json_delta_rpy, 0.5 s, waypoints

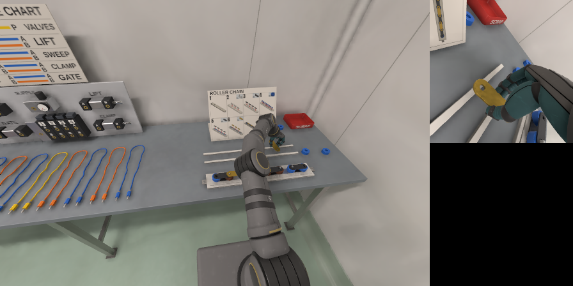R 606 -271 61, 0 1 -100, 14 -99 -1, 24, tips 13 18 105, 17 55 105, 4 55 105. Base. Head -8 43. Camera 23 147 669, 72 -10 -68, -14 -99 0

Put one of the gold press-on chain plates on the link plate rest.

{"arm": {"position": {"x": 4.8, "y": 0.8, "z": -45.2}, "rotation": {"roll": 0.2, "pitch": -0.2, "yaw": -2.0}, "grip": 0.12, "thumb": {"thumb_x": 0.6, "thumb_y": 14.7, "thumb_z": -3.1}, "index": {"index_x": 0.0, "index_y": -9.6, "index_z": -2.8}, "middle": {"middle_x": 0.1, "middle_y": -4.1, "middle_z": -1.3}}}
